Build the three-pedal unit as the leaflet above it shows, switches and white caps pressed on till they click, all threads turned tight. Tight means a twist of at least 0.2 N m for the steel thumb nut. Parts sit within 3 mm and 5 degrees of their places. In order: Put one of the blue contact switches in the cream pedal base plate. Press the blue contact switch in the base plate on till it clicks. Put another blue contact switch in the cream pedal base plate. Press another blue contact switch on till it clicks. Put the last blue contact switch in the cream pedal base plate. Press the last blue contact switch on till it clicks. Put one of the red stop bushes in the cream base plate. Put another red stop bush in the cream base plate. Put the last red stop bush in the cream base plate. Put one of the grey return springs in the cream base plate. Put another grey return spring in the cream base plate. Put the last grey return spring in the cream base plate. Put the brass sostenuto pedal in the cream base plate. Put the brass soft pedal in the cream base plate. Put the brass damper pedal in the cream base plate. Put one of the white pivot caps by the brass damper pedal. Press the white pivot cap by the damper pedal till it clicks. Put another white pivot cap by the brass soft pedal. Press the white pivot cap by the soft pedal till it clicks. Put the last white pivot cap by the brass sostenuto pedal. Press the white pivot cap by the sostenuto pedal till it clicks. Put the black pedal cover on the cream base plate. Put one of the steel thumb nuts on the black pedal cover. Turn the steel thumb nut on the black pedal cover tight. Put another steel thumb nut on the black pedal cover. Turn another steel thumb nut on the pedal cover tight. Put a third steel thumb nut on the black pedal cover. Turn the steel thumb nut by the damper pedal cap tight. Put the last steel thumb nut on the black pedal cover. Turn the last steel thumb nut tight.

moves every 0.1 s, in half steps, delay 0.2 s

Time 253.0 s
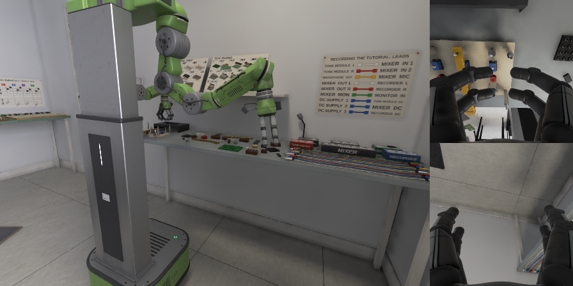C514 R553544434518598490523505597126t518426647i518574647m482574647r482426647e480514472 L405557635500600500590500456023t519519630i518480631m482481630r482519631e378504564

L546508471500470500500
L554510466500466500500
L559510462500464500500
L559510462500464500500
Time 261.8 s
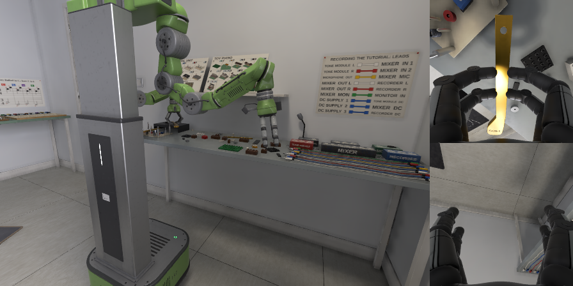C514 R554544434518598491523505597126t518426647i518574647m482574647r482426647e480514472 L424560615501600500593499536013t519515629i518486630m482486630r482515630e381513552

L400500541501536502500
L400498541500536500500
L403498542500536500500
L403498542501536502500
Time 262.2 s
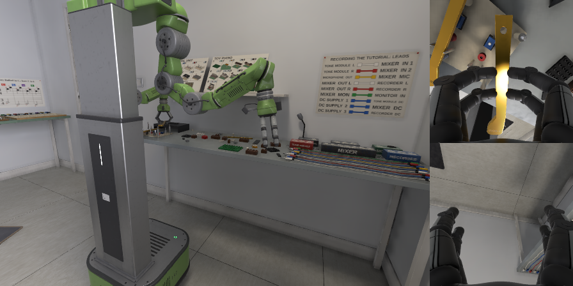C514 R554544434518598491523505597126t518426647i518574647m482574647r482426647e480514472 L403561625500600500600499510013t519515629i518486630m482486630r482515630e375511554

L402498540499536503500
L403496542500536500500
L406500540500534500500
L413504535501532502500
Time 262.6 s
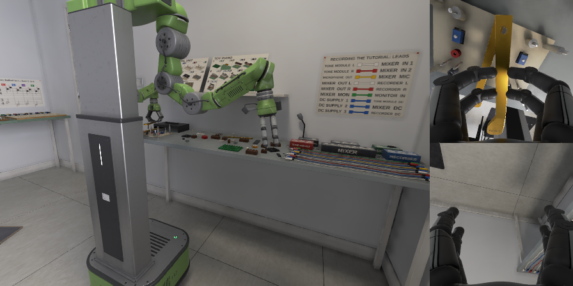C514 R554544434518598491523505597126t518426647i518574647m482574647r482426647e480514472 L383561634501600500598499483013t519515629i518486630m482486630r482515630e370508559

L428514529501526502500
L445524523501520502500
L469530511501512502500
L489530502
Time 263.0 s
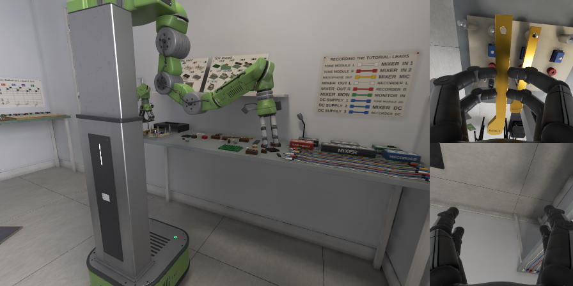C514 R554544434518598491523505597126t518426647i518574647m482574647r482426647e480514472 L365563642501600500592499460013t519515629i518486630m482486630r482515630e364506565

L499524498
L501516497
L501506497
hold
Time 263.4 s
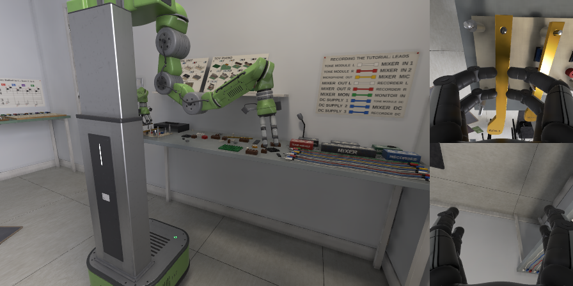C514 R554544434518598490523505597126t518426647i518574647m482574647r482426647e480514472 L361569644501600500589500455013t519515629i518486630m482486630r482515630e363508567

hold
L499498498498500501500
hold
hold
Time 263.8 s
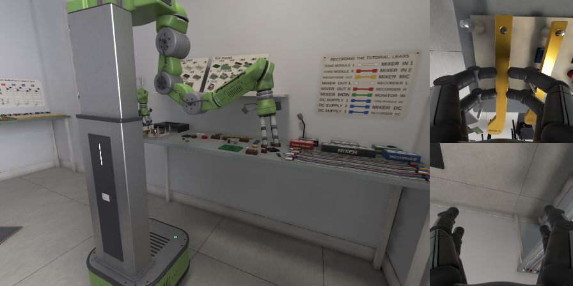C514 R554544434518598490523505597126t518426647i518574647m482574647r482426647e480514472 L361570644500600500590500456013t519515629i518486630m482486630r482515630e363508567

L501500497
L501502497t499486491i501525483m501524482r501474481
L499504498
L499504498
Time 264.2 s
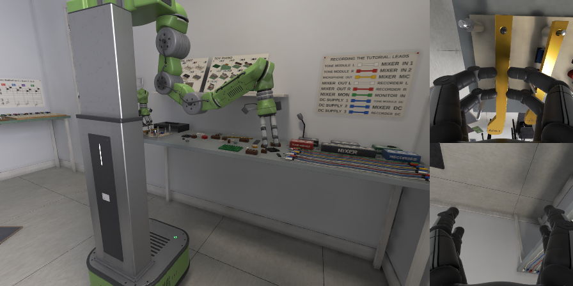C514 R554544434518598490523505597126t518426647i518574647m482574647r482426647e480514472 L361571644500600500590500455013t519515629i518486630m482486630r482515630e363508567

L499506498
L499504498
L501500497
L501498497
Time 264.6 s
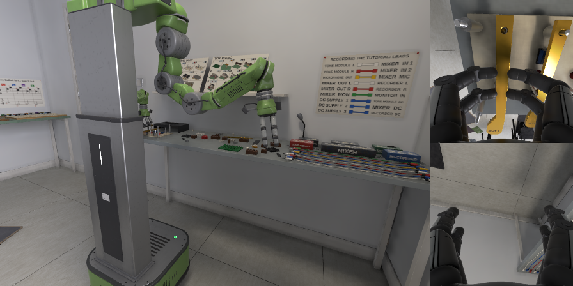C514 R554544434518598490523505597126t518426647i518574647m482574647r482426647e480514472 L361573644500600500590500456013t518515630i518487630m482486630r482515630e363509567

hold
L498500501
L497500499
hold
L496498498
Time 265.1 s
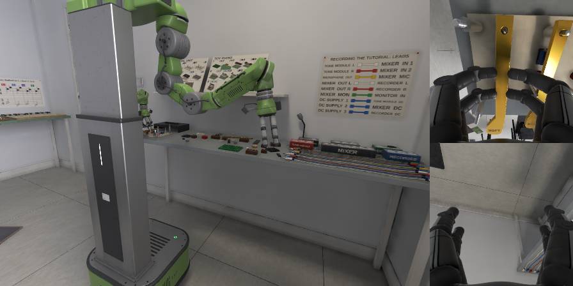C514 R554544434518598490523505597126t518426647i518574647m482574647r482426647e480514472 L361573644500600500590500456013t518515630i518487630m482486630r482515630e363509567

L498498497
L499498496
hold
L499500498
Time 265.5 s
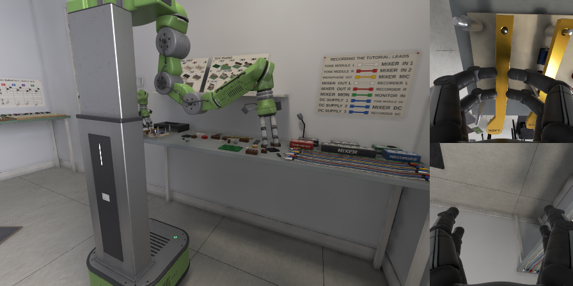C514 R554544434518598490523505597126t518426647i518574647m482574647r482426647e480514472 L361573644500600500590500456013t518515630i518487630m482486630r482515630e363509567

L500504500
L500508500
L499510498
L499512498
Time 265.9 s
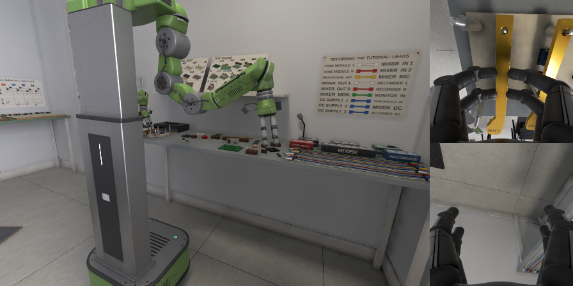C514 R554544434518598490523505597126t518426647i518574647m482574647r482426647e480514472 L361574644500600500590500456013t518515630i518487630m482486630r482515630e363509567

L499508498
hold
hold
hold
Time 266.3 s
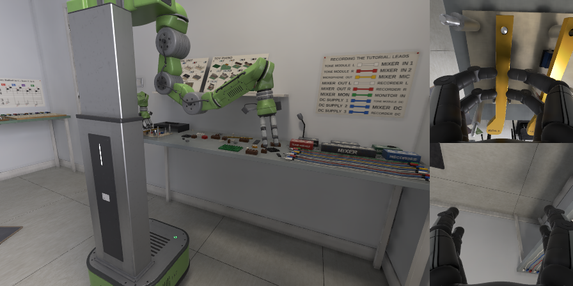C514 R554544434518598490523505597126t518426647i518574647m482574647r482426647e480514472 L361577644500600500590500456013t518515630i518487630m482486630r482515630e363510567

hold
L499498498
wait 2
R487514502501500502500t500505500i500495500m500495500r500505500 L499500498t501492496i500513493m500514492r500485492
R475532505t500511500i500489500m500489500r500511500 Lt500501500i500501500m500501500r500499500
R467544508502500503500t500511500i500489500m500489500r500511500 L499494498i500499500m500499500r500501500
R463548510502500503500t500509499i500489499m500489499r500511499 L499486498t500502500i500498500m500498500r500502500
R459554511502500503500t500507500i500489500m500489500r500511500 L499480498t500502500m500498500
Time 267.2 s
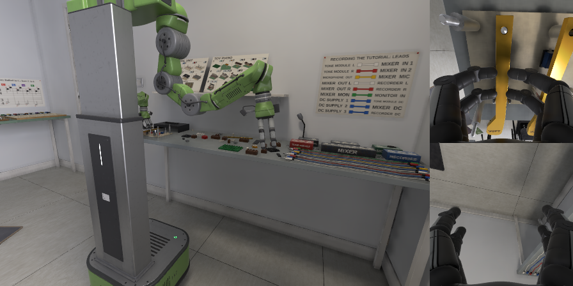C514 R551548435517598491523505597121t518432647i518568647m482568647r482432647e478516474 L361577644500600500590500456013t518516630i518486630m482486630r482515631e363510567

R456560510501500504500t500506500i500489500m500489500r500511500 L499476498t500503500i500497500m500497500r500503500
R452564511503500505500t500506500i500488500m500488500r500512500 L501476497500498500500t500502500i500496500m500496500
R449566513503500505500t500506500i500489500m500489500r500511500 L501476497500492500500
R447570514503500505500t500507500i500489500m500489500r500511500 L504476495501480502500
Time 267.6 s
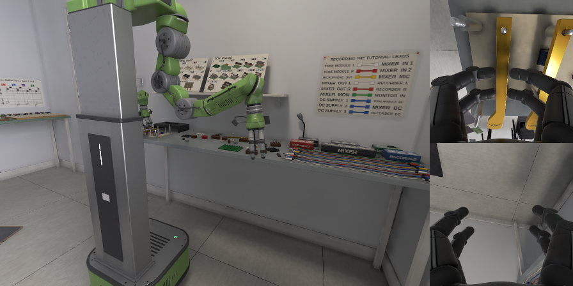C514 R543559438515599492523504597096t518443647i518554647m482554647r482446647e470521478 L361573644500600500590500456018t518518630i518484630m482484630r482517631e363509567

R447572514502500506500t500508500i500495500m500495500r500505500 L507476496502468503500t501500501
R447572514502500506500t500509500i500495500m500495500r500505500 L510484493501454504500
R445574515503500505500t500509500i500496500m500496500r500504500 L512490492499442506500
R445574515503500505500t500498500i500498500m500498500r500502500 L513492491500436507500
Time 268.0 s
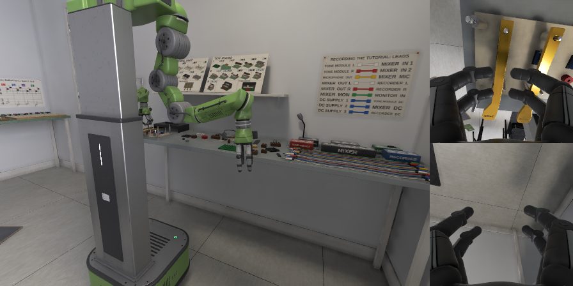C514 R532574441511599494523503597075t518451647i518542647m482542647r482458647e460526483 L362568643499600501595502468022t518519630i518481630m482481630r482519631e364508566

R445572515503500505500t500507499i500485498m500485498r500515498 L513494491500432507500
R447568514502500506500t500502500i500499500m500499500r500501500 L515496490497432507500
R450566515502500506500t500505500 L515492490497432507500
R453564513502500503500 L515494490497430507500
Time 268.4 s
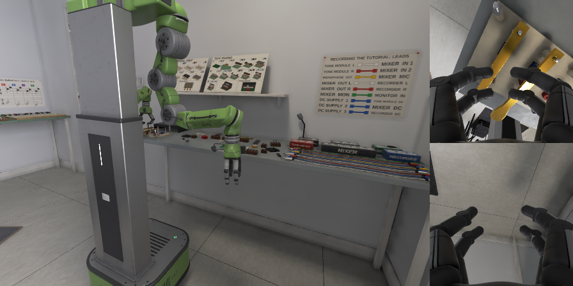C514 R520590445507600497523502597065t518456647i518537647m482537647r482463647e451529488 L365567642494600499599506514022t519519631i518481630m482481630r482519631e366509565

R455562511502500503500t500502500 L515494490497430507500
R457556512502500503500t500501500 L513494491495432506500
R462550511502500503500 L513492491493432504500
R467542508501500504500 L516492492493430504500
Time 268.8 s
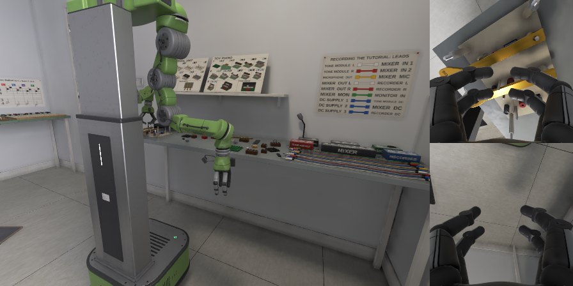C514 R510604448503600499523501597060t518461647i518538647m482538647r482462647e446530492 L368565639491599493578512561022t519519631i518481630m482481630r482519631e368510567

R473534506 L515494490492432503500
R483520504501500502500 L513494491494432502500
L513494491494432502500
L516492492493432500500
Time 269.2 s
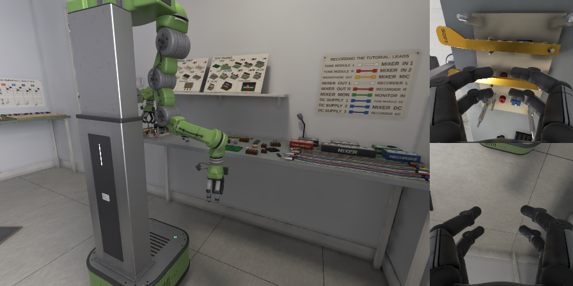C514 R503614451500600500523500597060t518462647i518538647m482538647r482462647e443531494 L371564638493598484538517591022t519519631i518481630m482481630r482519631e369509571

Re500502500 L515494490492432498500e495486506
L513494491492430498500e491484501
L514494488492430498500e491492497
L515494490493432497500e492504491
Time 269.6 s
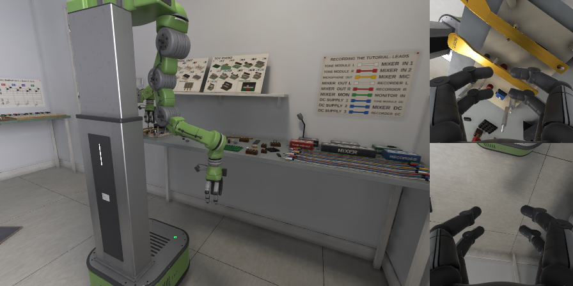C514 R502614451500600500523500597060t518462647i518538647m482538647r482462647e443531495 L375563636503597478488522597022t519519631i518481630m482481630r482519631e368508573

L515494490494432495500e490512485
L515494490494430495500
R499500498 L515492490496430493500
L515494490496430493500
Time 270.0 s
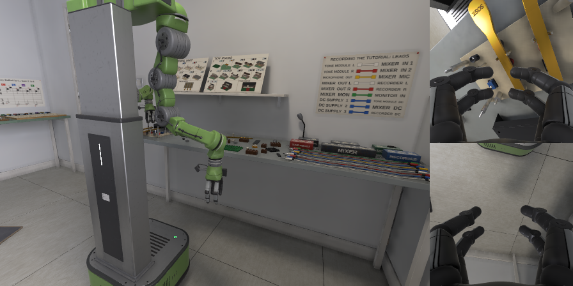C514 R502614451500600500523500597060t518462647i518538647m482538647r482462647e443531495 L378562634517596478443528577022t519519631i518481630m482481630r482519631e366508571

L515494490496432493500
L515494490497432492500
L515494490499430491500
L515494490499430491500
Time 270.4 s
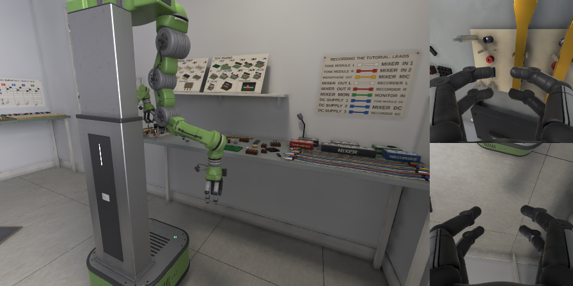C514 R502614451500600500523500597060t518462647i518538647m482538647r482462647e443531495 L382561632530594487414533538022t519519631i518481630m482481630r482519631e364515565

L514494488499432491500
L515494490502432492500
L515494490502430492500
L515494490502430492500
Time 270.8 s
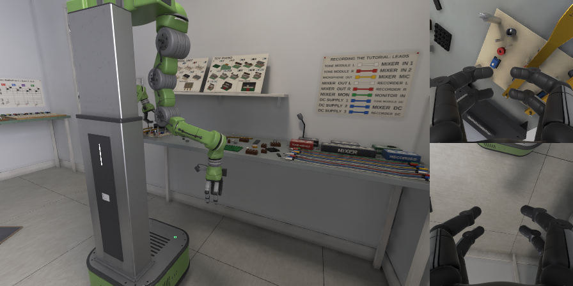C514 R502614451500600500523500597060t518462647i518538647m482538647r482462647e443531495 L385560631538592504408539491022t519519631i518481630m482481630r482519631e364524555

L515494490504430492500
L515494490505430494500
L515494490505430494500
L515494490505432494500
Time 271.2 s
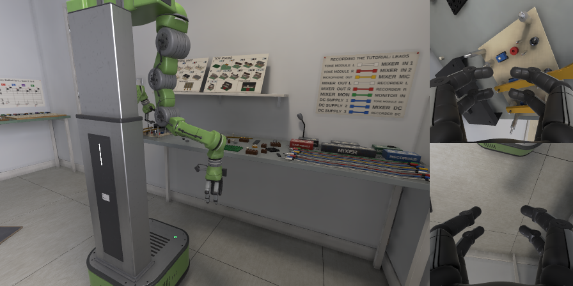C514 R502614451500600500523500597060t518462647i518538647m482538647r482462647e443531495 L389558630536590525427544448022t519519631i518481630m482481630r482519631e365530542

L513494491507438496500
L510496493505448497500
L508498494505458497500
L505498497503472498500
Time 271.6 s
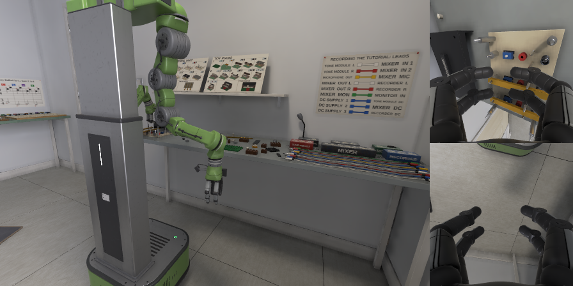C514 R502615451500600500523500597060t518462647i518538647m482538647r482462647e443531495 L392557628521587544461548422022t519519631i518481630m482481630r482519631e365532531

L503498498503484501500
L501498497500492500500
hold
hold
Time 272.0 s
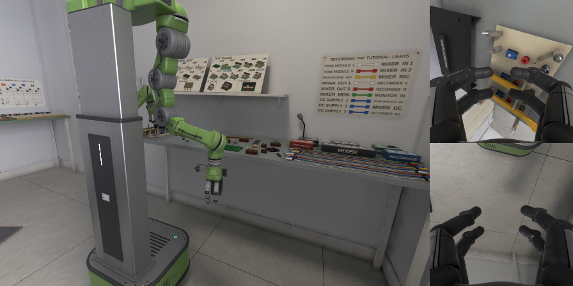C514 R502615451500600500523500597060t518462647i518538647m482538647r482462647e443531495 L393557628512586550480551416022t519519631i518481630m482481630r482519631e365532529

hold
L500500500
hold
R502500499 L500502500
hold
L500500500
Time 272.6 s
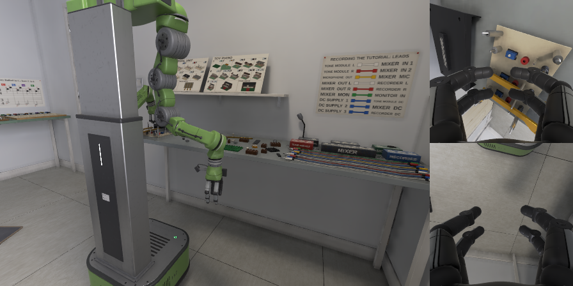C514 R502615451500600500523500597060t518462647i518538647m482538647r482462647e443531495 L393557628511586549481551416022t519519631i518481630m482481630r482519631e365532529

R500500500
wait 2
B501496500
B503490500
B504484500
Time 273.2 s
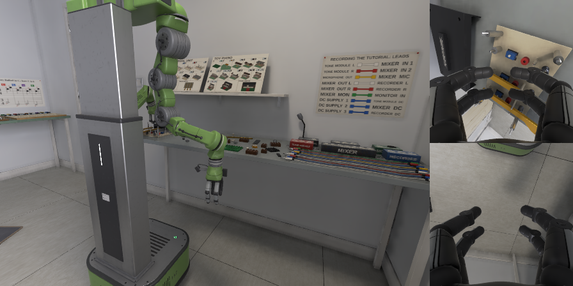C514 R503615451500600500523500597060t518462647i518538647m482538647r482462647e443531494 L393557628511586549481551416022t519519631i518481630m482481630r482519631e365532529

B506478500
B507471500
B509464500
B511459500
